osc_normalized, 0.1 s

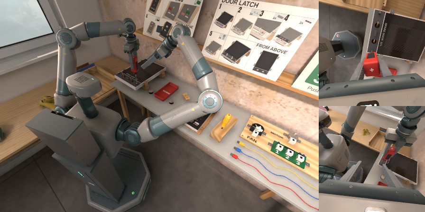R 395 -190 1213, 0 71 -71, 100 0 0, 80. L 506 -38 1101, 0 0 -100, 100 -2 0, 42. Base. Camera -307 -513 1654, 65 23 -72, 33 -94 0

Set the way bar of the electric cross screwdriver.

[-0.003, 0.001, 0.001, 0.000, 0.000, 0.000, -0.25, -0.001, 0.000, -0.011, 0.000, 0.000, 0.000, 0.50, 0.000, 0.000, 0.000]
